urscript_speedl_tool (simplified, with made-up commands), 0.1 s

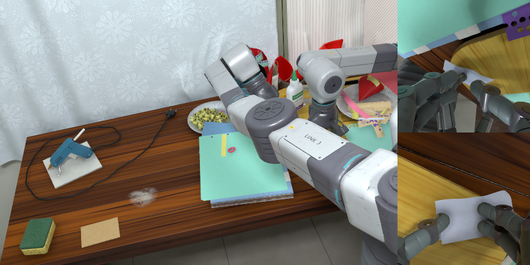R 209 870 949, -2 100 -1, -84 -3 -54, 31, tips 0 -25 145, 12 23 146, -12 23 146. L 124 818 988, 45 81 -38, 49 13 86, 13, tips 0 16 146, 12 -15 146, -12 -15 146. Camera 917, -9 62 78, 99 14 0

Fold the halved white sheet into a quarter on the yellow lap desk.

right: speedl(in_tool([0.000, 0.000, 0.000, 0.00, 0.00, 0.00]), a=5)
right: rq_move(170)
right: set_thumb([0.000, 0.000, 0.000])
right: set_index([0.000, 0.013, 0.006])
right: set_middle([0.000, 0.000, 0.000])
left: speedl(in_tool([0.000, 0.000, 0.000, 0.00, 0.00, 0.00]), a=5)
left: rq_move(227)
left: set_thumb([0.000, 0.000, 0.000])
left: set_index([0.000, 0.000, 0.000])
left: set_middle([0.000, 0.000, 0.000])
